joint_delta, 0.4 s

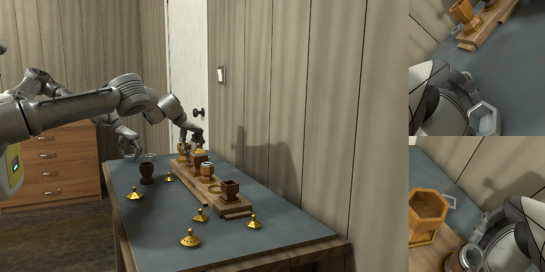R joints 105 10 -100 66 76 -53 74, 749 198 939, 0 0 -100, 97 26 0, 35, tips 14 22 134, 26 74 136, 7 74 135, -11 47 60. L joints 70 105 -95 122 82 -23 13, 528 486 869, 0 0 -100, -91 42 0, 49, tips 13 -16 134, 26 -81 135, 7 -81 136, -11 -44 63. Torso joints 635. Base. Camera 335 -1102 1295, 33 92 -21, 94 -34 -1

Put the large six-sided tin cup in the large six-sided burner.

R512509509514506485504509t499495500i500507500m500507500r500499501 L503504503503507495495485t500490499i499505499m500505499r500499498 B500500500
